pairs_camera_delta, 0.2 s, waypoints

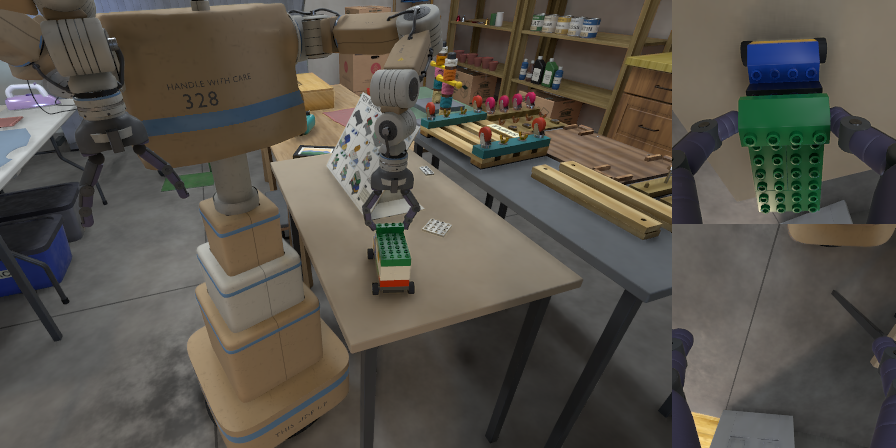R -326 -33 619, 3 84 54, 82 -33 46, 126, tips 0 -74 146, 0 74 147. L 124 2 880, 2 84 54, 100 -3 0, 57, tips 0 37 145, 0 -36 146. Base. Camera 604, -3 -84 -54

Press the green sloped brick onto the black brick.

R: index index_x=+0 index_y=+0 index_z=+0 | L: position x=-1 y=+9 z=+4 rotation rx=-0.1 ry=+0.1 rz=+0.0 grip=-15 thumb thumb_x=+0 thumb_y=-32 thumb_z=-10 index index_x=+0 index_y=+46 index_z=-18 | base forward=+0 left=+0 turn_left=+0.0
